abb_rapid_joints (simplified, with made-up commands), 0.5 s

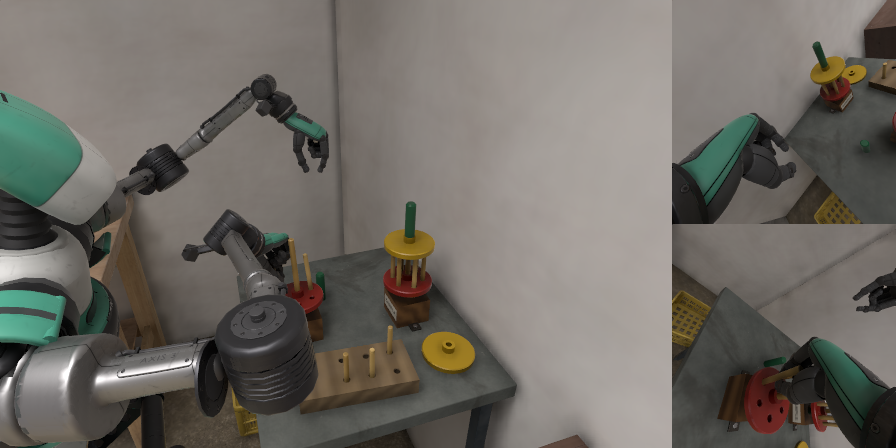R joints 110 26 -95 120 -126 61 -143, 456 88 151, 34 -9 -94, 45 89 8, 0, tips 15 40 124, 16 55 125, 7 44 72, -10 40 64, -21 39 58. L joints 96 51 -48 82 80 -88 -2, 617 284 306, 0 0 -100, -89 46 0, 9, tips 15 -29 124, 16 -64 126, 7 -43 74, -10 -40 66, -21 -39 60. Torso joints 172. Base. Camera 296 -659 687, 32 81 -48, 92 -39 -4
T_ROB_R: MoveAbsJ [109.9,26.1,-94.8,120.0,-125.7,60.8,-143.4], v10, fine, tool0;
T_ROB_R: g_MoveTo 0.0;
T_ROB_R: Set_thumb [14.6,40.3,124.2];
T_ROB_R: Set_index [16.1,55.3,125.3];
T_ROB_R: Set_middle [6.6,43.8,72.3];
T_ROB_R: Set_ring [-9.5,40.4,63.7];
T_ROB_R: Set_little [-21.2,39.4,57.6];
T_ROB_L: MoveAbsJ [95.7,51.4,-48.5,81.8,80.3,-87.8,-1.8], v10, fine, tool0;
T_ROB_L: g_MoveTo 9.2;
T_ROB_L: Set_thumb [15.0,-29.3,124.4];
T_ROB_L: Set_index [15.5,-63.7,125.7];
T_ROB_L: Set_middle [6.6,-43.3,73.8];
T_ROB_L: Set_ring [-9.7,-40.4,65.8];
T_ROB_L: Set_little [-21.5,-38.8,59.6];
Set_torso [171.8];
Set_base [0.0,0.0,0.0];

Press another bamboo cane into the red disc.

T_ROB_R: MoveAbsJ [109.4,26.0,-95.3,119.9,-126.5,60.5,-143.2], v10, fine, tool0;
T_ROB_R: g_MoveTo 0.4;
T_ROB_R: Set_thumb [15.0,40.4,124.5];
T_ROB_R: Set_index [16.1,54.3,124.6];
T_ROB_R: Set_little [-20.9,39.4,57.7];
T_ROB_L: Set_thumb [15.1,-29.3,124.7];
T_ROB_L: Set_index [15.4,-64.0,125.7];
T_ROB_L: Set_middle [6.5,-43.2,73.8];
T_ROB_L: Set_little [-21.3,-38.8,59.7];
Set_base [-0.1,0.1,0.0];
